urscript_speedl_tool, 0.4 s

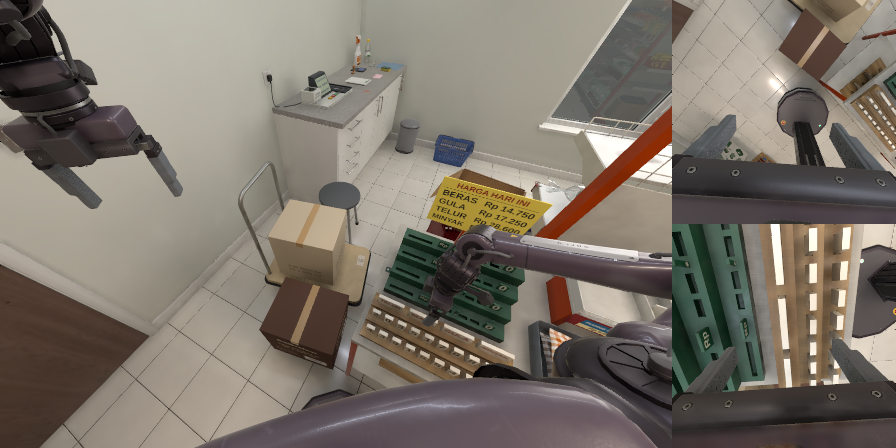R 286 662 271, 0 100 0, -45 0 -89, 110. L -321 233 275, 0 100 0, 97 0 24, 110. Base. Head -14 48. Camera 829, 0 74 67, 100 0 0

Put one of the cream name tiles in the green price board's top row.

speedl(in_tool([0.010, -0.001, 0.114, 0.01, 0.00, 0.02]), a=5) # right
rq_move(112) # right
speedl(in_tool([0.000, 0.000, 0.000, 0.00, 0.00, 0.00]), a=5) # left
rq_move(0) # left
set_base([0.000, 0.000, 0.000])
set_head([0.00, 0.00])
